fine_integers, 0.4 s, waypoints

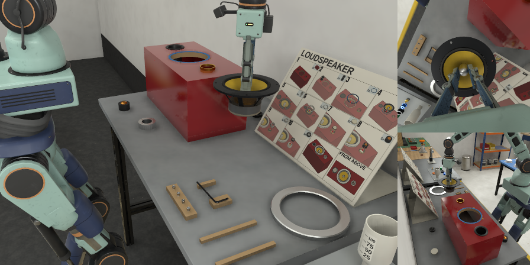R 502 -245 235, 0 0 -100, 61 79 -1, 26. Base. Camera 16 -979 549, 38 80 -47, 90 -43 0
50199,-24492,23503,-10088,-29719,92,2638,0,0,0

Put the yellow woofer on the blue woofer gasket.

50540,-12028,31969,-11454,-29249,-53,0,-8,-16,0
